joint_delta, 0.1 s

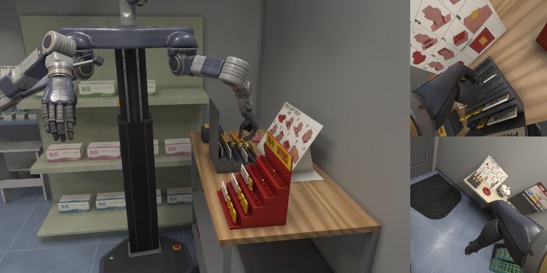R joints 43 81 -59 101 57 -97 44, 532 -192 414, 0 0 -100, 100 0 0, 96, tips 15 -12 123, 21 106 124, 4 106 125, -13 107 122, -28 104 102. L joints 28 88 118 116 -65 -53 -71, 93 489 166, -19 -39 -90, -5 -91 41, 12, tips 15 -33 124, 23 -60 125, 7 -61 125, -10 -40 66, -21 -39 60. Torso joints 701. Base. Camera 1415 -47 700, -91 24 -35, 25 97 1

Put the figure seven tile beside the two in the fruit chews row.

R500501500500500500500500 L624463479457544452400500t500500500i500500500m500501500r500500500l500500500 B500500500
